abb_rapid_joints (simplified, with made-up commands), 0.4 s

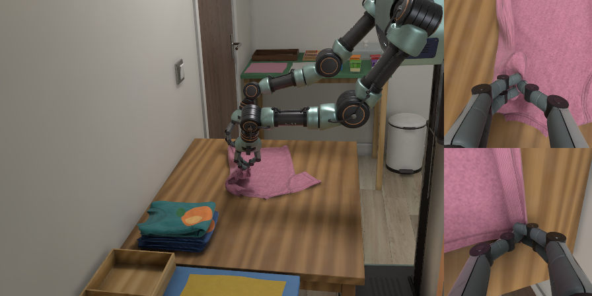R joints 36 1 40 16 -55 -13, 671 -204 39, 37 20 -91, 92 6 39, 0, tips 0 -1 142, 12 1 143, -12 12 147. L joints 26 -5 64 21 -80 4, 590 94 85, 15 -43 -89, -99 -10 -11, 0, tips 0 7 146, 12 -4 147, -12 -5 146. Torso joints 851. Base. Camera 416 1729 861, 14 -91 -39, -99 -13 -7
T_ROB_R: MoveAbsJ [35.8,1.3,40.4,15.6,-54.8,-13.1], v10, fine, tool0;
T_ROB_R: g_MoveTo 0.0;
T_ROB_R: Set_thumb [0.0,-0.8,142.4];
T_ROB_R: Set_index [11.5,0.8,142.8];
T_ROB_R: Set_middle [-11.5,11.7,146.7];
T_ROB_L: MoveAbsJ [26.0,-5.2,63.8,20.6,-80.4,4.4], v10, fine, tool0;
T_ROB_L: g_MoveTo 0.0;
T_ROB_L: Set_thumb [0.0,7.3,145.8];
T_ROB_L: Set_index [11.5,-3.5,146.6];
T_ROB_L: Set_middle [-11.5,-5.1,146.3];
Set_torso [850.7];
Set_base [0.0,0.0,0.0];

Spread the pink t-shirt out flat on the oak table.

T_ROB_R: MoveAbsJ [37.6,1.3,36.4,15.5,-53.8,-13.5], v40, fine, tool0;
T_ROB_R: Set_thumb [0.0,14.7,133.2];
T_ROB_R: Set_index [11.5,-6.7,138.9];
T_ROB_R: Set_middle [-11.5,-7.1,138.4];
T_ROB_L: MoveAbsJ [26.6,-4.3,57.0,22.9,-79.1,3.9], v100, fine, tool0;
T_ROB_L: g_MoveTo 0.3;
T_ROB_L: Set_thumb [0.0,-17.5,131.6];
T_ROB_L: Set_index [11.5,14.4,137.0];
T_ROB_L: Set_middle [-11.5,12.5,136.9];
Set_base [0.3,0.1,0.0];
